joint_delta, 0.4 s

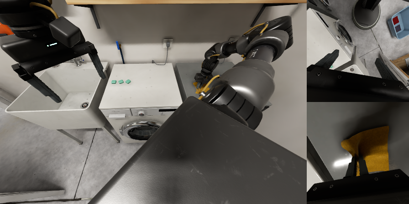R joints 17 102 -59 86 -49 14 130, 238 -738 16, 1 0 -100, -73 -69 0, 9. L joints 155 -10 -116 94 -39 60 -152, 379 -72 402, 0 0 -100, 0 100 0, 110. Torso joints 748. Camera 100 -53 586, 42 -45 -79, -73 -68 0

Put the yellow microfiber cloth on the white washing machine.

R497490501487497502493495 L500495499494500504499500
